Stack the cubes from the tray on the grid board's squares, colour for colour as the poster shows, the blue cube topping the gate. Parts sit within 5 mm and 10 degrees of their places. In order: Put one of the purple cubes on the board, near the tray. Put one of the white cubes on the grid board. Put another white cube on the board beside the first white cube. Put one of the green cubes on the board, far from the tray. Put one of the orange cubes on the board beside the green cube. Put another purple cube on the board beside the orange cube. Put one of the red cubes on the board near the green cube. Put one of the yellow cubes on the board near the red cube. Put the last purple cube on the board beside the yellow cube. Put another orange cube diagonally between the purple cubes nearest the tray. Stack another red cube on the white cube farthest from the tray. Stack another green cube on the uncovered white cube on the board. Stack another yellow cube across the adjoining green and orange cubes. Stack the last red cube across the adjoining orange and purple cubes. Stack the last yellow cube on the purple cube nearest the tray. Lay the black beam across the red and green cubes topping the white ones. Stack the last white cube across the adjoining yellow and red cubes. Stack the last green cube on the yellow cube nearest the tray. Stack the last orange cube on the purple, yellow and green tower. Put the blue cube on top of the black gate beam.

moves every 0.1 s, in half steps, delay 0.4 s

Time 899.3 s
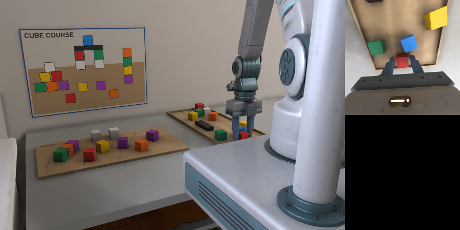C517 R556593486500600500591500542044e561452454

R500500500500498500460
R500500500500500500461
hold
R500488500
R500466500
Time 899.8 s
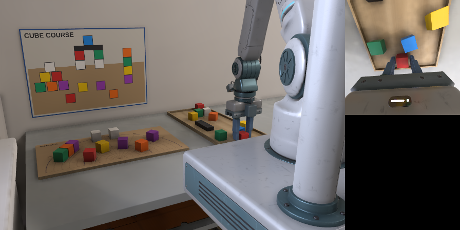C517 R556593486500600500591500542029e561452454

R496442499
R488424498
R462432500e495462452
R425456501
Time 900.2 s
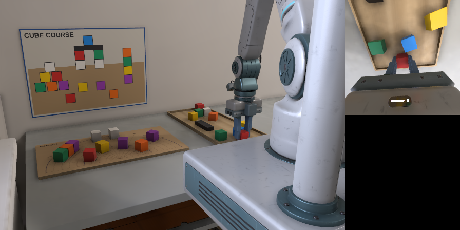C517 R556590486500600500591500542029e562450451

R399482503
R389496503
R391502503
R393504502500500502500
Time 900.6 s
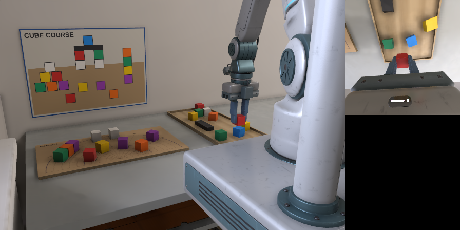C517 R547577486500600500591500542029e560442442

R391504503
R391502501
R391502501
R391504503
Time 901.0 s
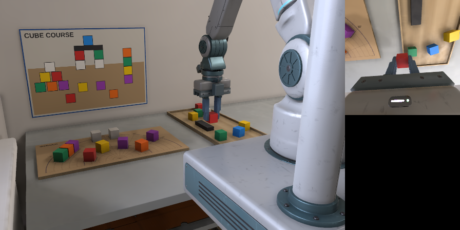C517 R524577487500600500591500542029e547444443

R393504502
R393504502
R393502502
R391502503
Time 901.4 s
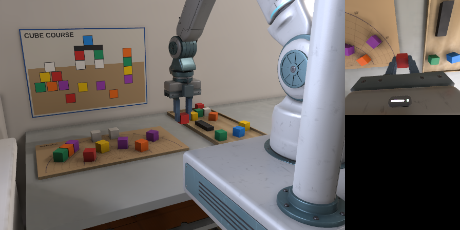C517 R501577488500600500591500542029e533449443

R391502503
R393502502
R393504502
R393504500
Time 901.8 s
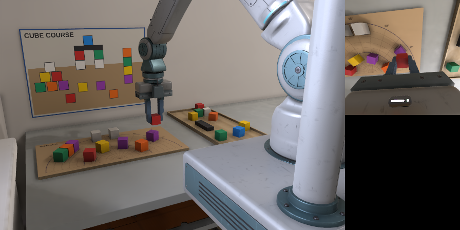C517 R478578488501600500591499542029e521456444

R395504500
R399504501500500502500
R415504503
R438506502
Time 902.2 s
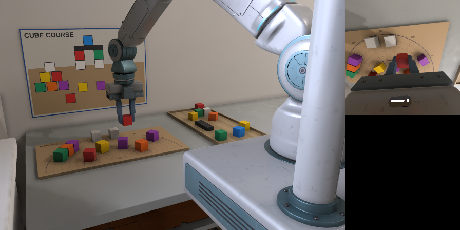C517 R454579489501600500591499542029e508467443

R464506500
R486504500
hold
hold
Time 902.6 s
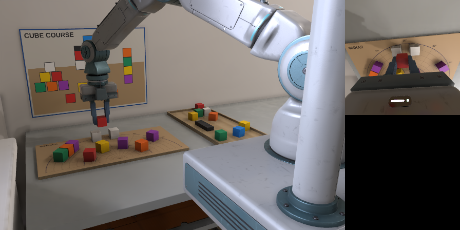C517 R436580490500600500591500542029e498479443

R500498500
hold
hold
hold
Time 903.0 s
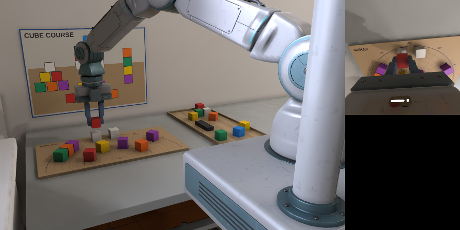C517 R434581490500600500591500542029e497481443

R500498500
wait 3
R498514500
R498528500
R498528500
R500516500
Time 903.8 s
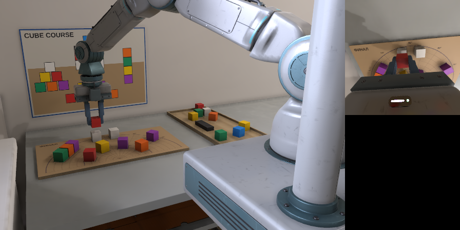C517 R434580490500600500591500542029e497481443

hold
hold
hold
hold
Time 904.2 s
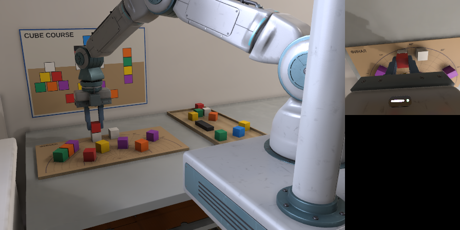C517 R434585490500600500591500542029e496484444

R500502500500500500515
hold
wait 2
R502488500
R500468500
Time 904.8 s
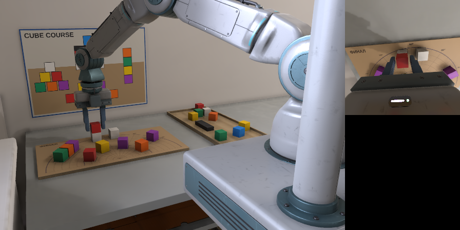C517 R434586490500600500591500542044e496484444

R504444501
R512426500
R536432500
R571462501
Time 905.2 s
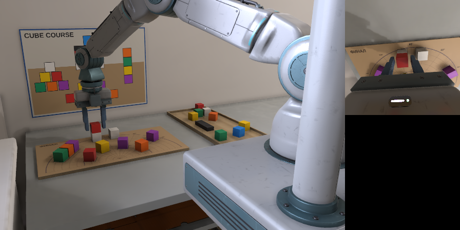C517 R434583490500600500591500542044e497482443

R598492503
R604506502
R603512500
R603514500
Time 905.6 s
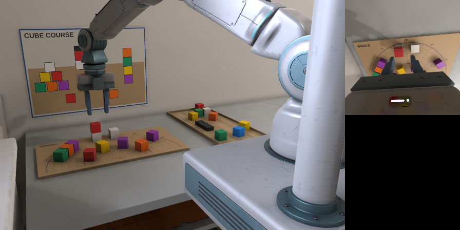C517 R442570490500600501591500542044e504470441

R604514502500498498500
R604514502
R604516502
R604516502
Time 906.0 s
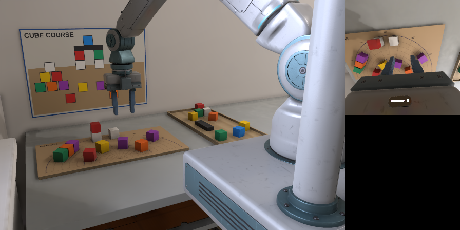C517 R464572490500600501591500542044e515459442

R604514502
R603514500
R603514500e559484513
R604516502e559488515
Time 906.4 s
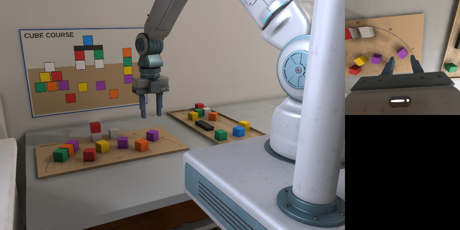C517 R486575490500600501590500543044e526453443

R604514504e554490512
R604514502500498500500e552492510
R599516501
R595516502
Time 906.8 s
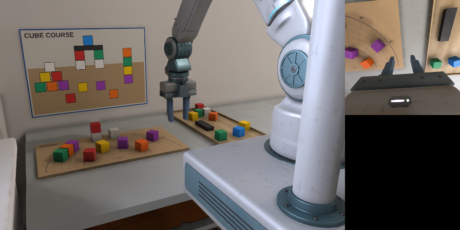C517 R509579490500600500590500543044e538449445

R581514502
R561512501
R536510498
R514506500
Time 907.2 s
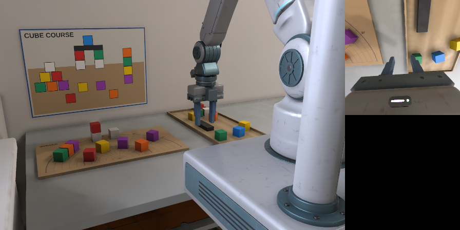C517 R530582490500600500590500544044e549448448

hold
hold
hold
R500516500
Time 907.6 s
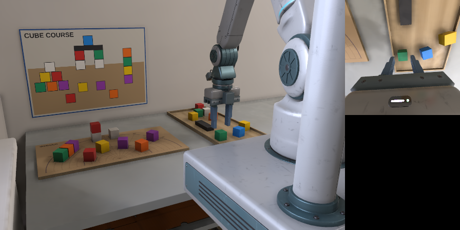C517 R539584490500600500590500544044e554448449

R500530500
R500532500
R500524500
R500518498
R500514500
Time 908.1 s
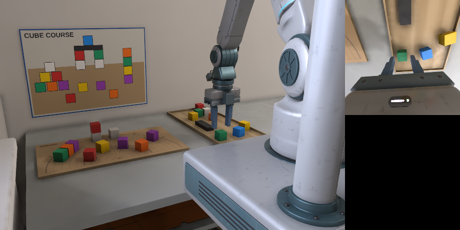C517 R539586490500600500590500544044e553450451

R500508500
hold
hold
R500500500500500498460
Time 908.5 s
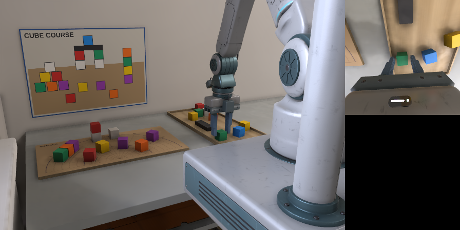C517 R538591490500600500590500544044e552453454

R500500500500500498460
R500500500500500500464
hold
R500496500
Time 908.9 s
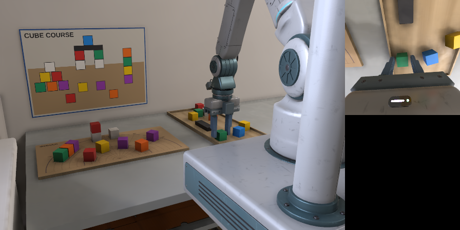C517 R539592490500600500590500544036e552453454

R496478499
R490460500
R462456502
R428460505
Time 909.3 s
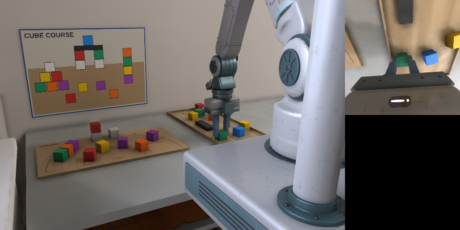C517 R539592490500600500590500544029e552453454

R406472506
R398480506
R395488504498502500500
R394488506
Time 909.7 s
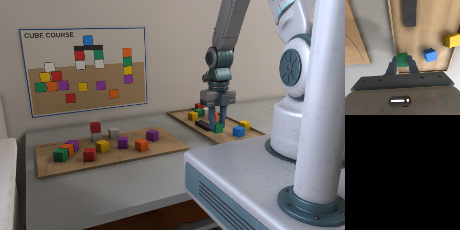C517 R530583491500600500590500544029e549449448

R394490506
R394490506
R394490506
R394488506500500502500
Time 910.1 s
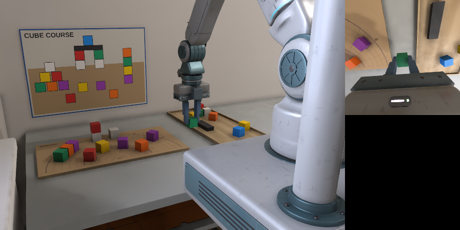C517 R508580492501600499590500543029e537451447

R394488506
R395490504
R395490504
R396490506
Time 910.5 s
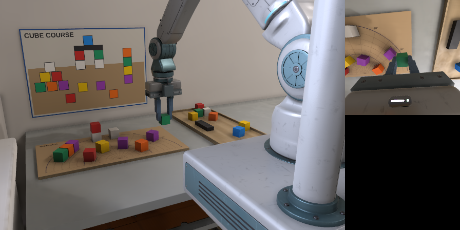C517 R485578494501600499590500543029e525456446

R400496507
R410506506
R434518502
R460524502
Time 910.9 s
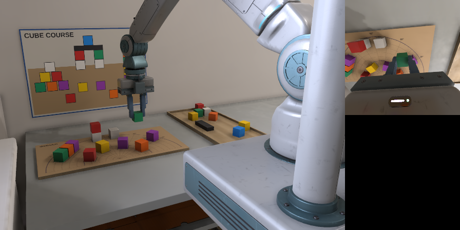C517 R463575495500600499590500543029e514464446

R484518502
R496506501
hold
R500498500500502500500
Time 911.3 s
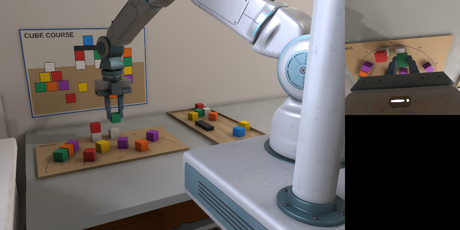C517 R448579496501600499590500543029e505474446

hold
hold
R502514500
R502526500
